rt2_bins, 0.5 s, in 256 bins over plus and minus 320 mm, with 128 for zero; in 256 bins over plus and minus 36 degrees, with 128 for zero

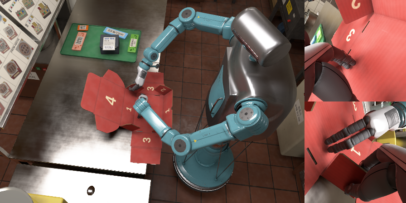R 565 -106 911, 55 8 -83, -6 100 5, 0, tips 14 39 125, 20 53 125, 4 54 125. L 503 -4 865, 21 -2 -98, 4 100 -1, 96, tips 16 10 122, 21 -102 125, 4 -106 125. Base. Camera 407 751 2115, 2 -54 -84, -99 -11 4

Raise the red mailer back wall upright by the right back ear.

0 127 128 130 127 156 128 219 128 125 128 128 131 128 128 130 128 128 128 128 128 128 128 36 128 128 128 128 128 128 128 128 128 128 128 128
